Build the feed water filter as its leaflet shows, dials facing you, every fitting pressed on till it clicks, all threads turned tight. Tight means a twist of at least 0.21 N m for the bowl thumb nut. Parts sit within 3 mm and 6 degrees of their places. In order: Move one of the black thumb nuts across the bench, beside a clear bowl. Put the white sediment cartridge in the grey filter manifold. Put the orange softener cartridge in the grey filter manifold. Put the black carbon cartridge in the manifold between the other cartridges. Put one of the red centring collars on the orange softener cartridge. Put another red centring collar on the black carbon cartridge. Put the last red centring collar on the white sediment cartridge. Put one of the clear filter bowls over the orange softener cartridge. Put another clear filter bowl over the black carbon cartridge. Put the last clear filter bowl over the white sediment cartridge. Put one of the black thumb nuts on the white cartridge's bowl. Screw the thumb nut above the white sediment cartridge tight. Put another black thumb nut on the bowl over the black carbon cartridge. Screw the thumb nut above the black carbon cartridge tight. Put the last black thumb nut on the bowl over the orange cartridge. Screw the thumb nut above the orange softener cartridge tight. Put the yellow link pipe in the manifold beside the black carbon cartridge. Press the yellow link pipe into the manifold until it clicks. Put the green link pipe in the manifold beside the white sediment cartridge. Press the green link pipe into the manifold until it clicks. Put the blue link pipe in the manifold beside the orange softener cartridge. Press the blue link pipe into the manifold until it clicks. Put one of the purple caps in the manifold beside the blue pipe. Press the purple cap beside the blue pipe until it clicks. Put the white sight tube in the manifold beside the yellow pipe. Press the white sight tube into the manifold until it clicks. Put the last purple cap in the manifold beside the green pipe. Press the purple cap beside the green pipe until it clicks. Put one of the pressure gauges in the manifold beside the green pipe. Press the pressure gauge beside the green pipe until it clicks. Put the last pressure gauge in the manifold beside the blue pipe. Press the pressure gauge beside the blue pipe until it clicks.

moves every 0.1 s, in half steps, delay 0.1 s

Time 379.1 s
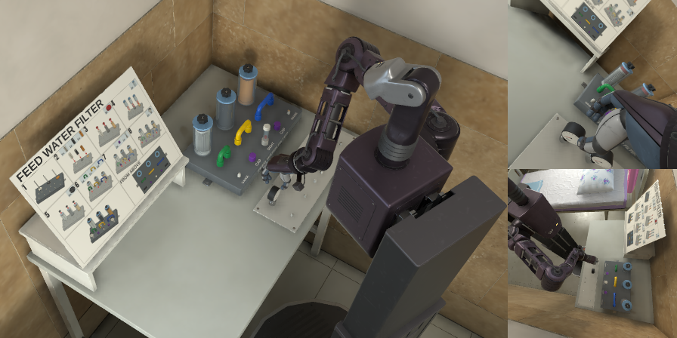C553 R541844492501600500414500551035t512516604i520563605m505563605r492533555l482533550e583753523

R497540497e521550500
R499548498e531562500
R499540498e530554498
R499524498
hold
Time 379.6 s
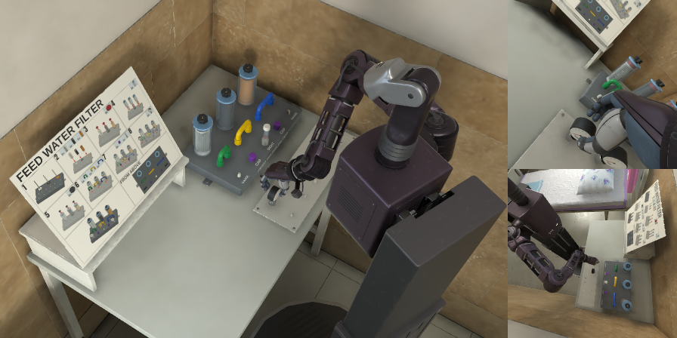C553 R540853492500600500414500551035t512516604i520563605m505563605r492533555l482533550e588764523

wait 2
R500500497
Rt500505500i500495500m500496500
hold
Ri500495500m500496500
Rt500504500i500495500m500496500
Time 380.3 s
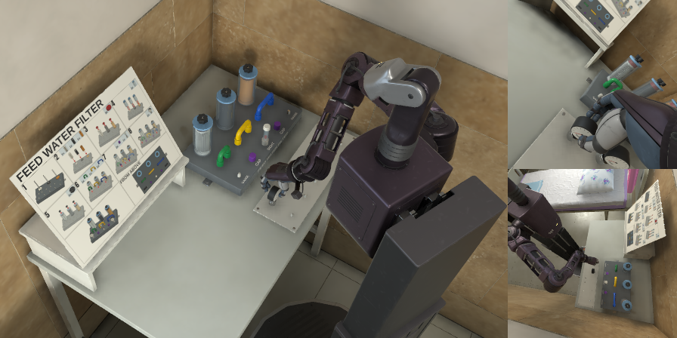C553 R540853492499600500414499551029t513519605i520559605m505560605r492533555l482533550e589765523

Rt500504500i500495500m500496500
Rt500504500i500495500m500496500
Rt500504500i500495500m500496500
Rt500502500i500499500m500496500
Rt500499500m500496500
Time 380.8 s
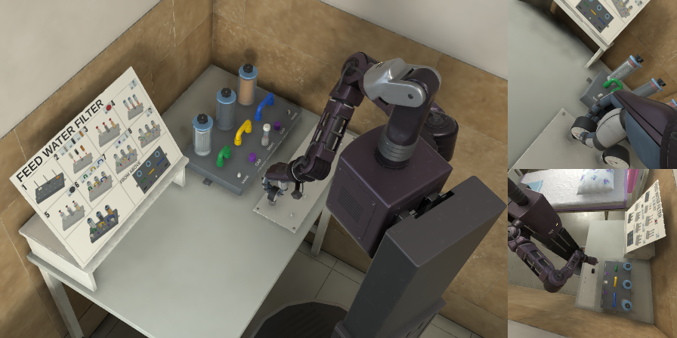C553 R540853492499600500414499551018t513523605i520553606m505554605r492533555l482533550e589765523

Rt500504499i500497499m501500500
Rt501509498i499495499m500499499r500501499l500500499
Rt501514496i499493498m500497498r500500497l500500498
R499496498t501514496i499493498m499495498
R499478498i499492498m500494498l501500498e512494505
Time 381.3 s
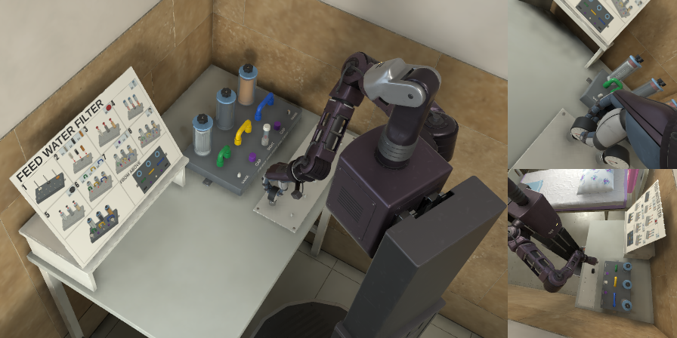C553 R540853492499600500414499551016t512524604i520552606m505554605r492534554l482533549e589765523

R496458501t502512497r500500498l501500498e527486514
R478442514r500500498e530482514
R455438530r500500498l500500498e530482514
R437448543e519490507
R428464551r500500498l500500498e497486503
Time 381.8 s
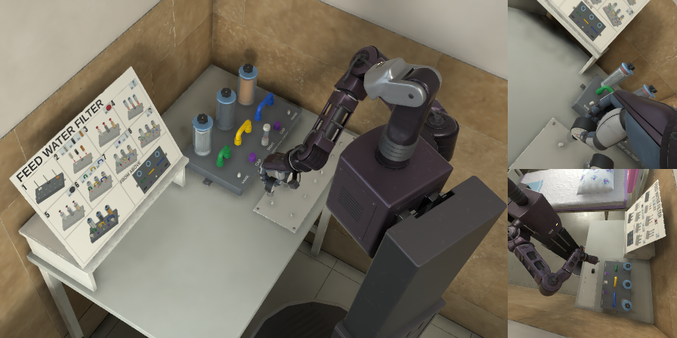C553 R536843495499600500414499551016t513524605i520552606m506553605r492533551l483533546e594762526

R422478553
R423486552
R440496540r500501498l500501499
R459504529
R479506512
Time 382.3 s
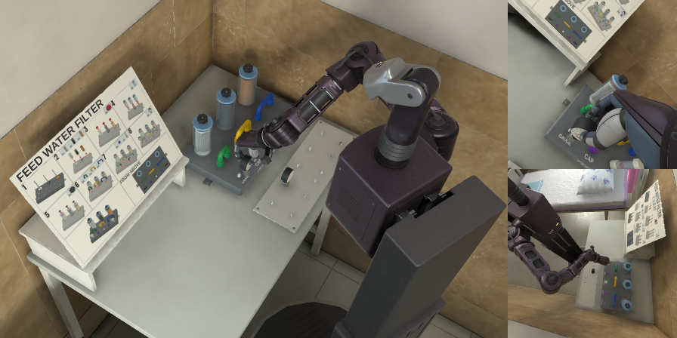C553 R518838508500600500414500551016t513524605i520552606m506553605r492533549l482533544e589758525

hold
R499500498m499495498r500501499l500501499
hold
hold
R500504497501504502500
R500512497500508503500r499501500
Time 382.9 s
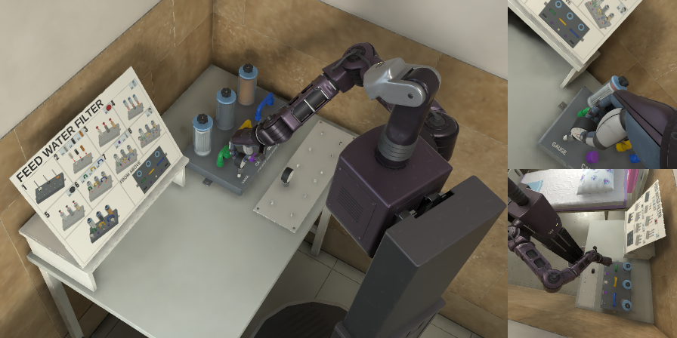C553 R516839510499600500414499551016t513524605i520552606m505553605r492535547l482535543e587759524

R500518497500508503500e499516496
R500522497500504503500e495516494
R499524498
R499524498
R500516497
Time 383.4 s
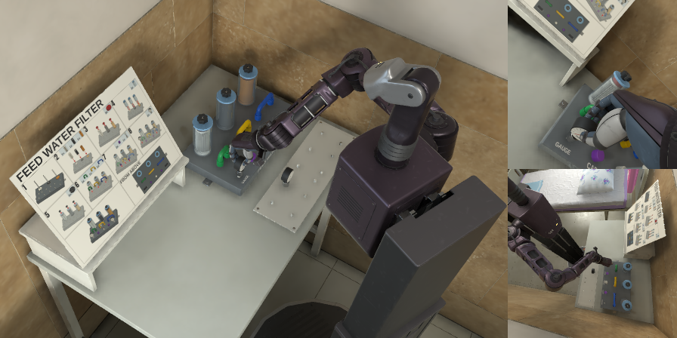C553 R516844510497600500417498555016t513524605i520552606m505553605r491536547l482535543e587763523

hold
R500500497
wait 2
Rt501506499i499496499m500498499
Rt501500500i500499500m500499500
Rt500498500i500502500m500502500
Rt500496500i500504500m500504500
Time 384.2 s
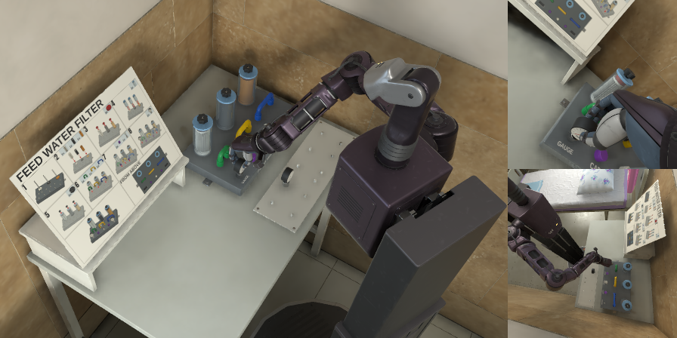C553 R516845510497600500417498555017t513523605i520552606m505553605r491536547l482535543e587765523

Rt500491500i500512500m500510500r500500501l500500501
Rt500493500i500511499r501498503l500499503
Rt500496500i500506499m500505500r500499505l500499502
Rr500499503l501498504
Rl500500503
